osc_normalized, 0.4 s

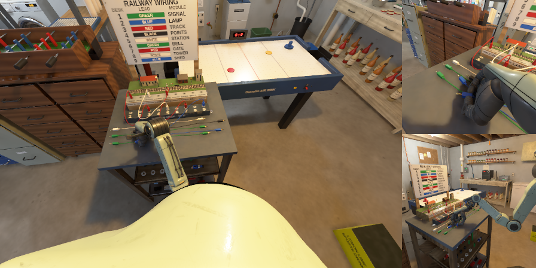R 453 413 7, -24 33 -91, 81 59 1, 0, tips 23 41 129, 25 67 131, 8 52 82, -13 49 73. Base. Camera 102 15 668, 57 12 -81, 20 -98 0

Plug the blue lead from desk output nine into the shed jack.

[0.205, -0.349, 0.271, -0.279, -0.269, -0.014, 1.00, 0.000, 0.008, -0.009, 0.000, -0.005, -0.004, 0.000, 0.008, -0.029, 0.000, 0.012, -0.030, 0.000, 0.000, 0.000]
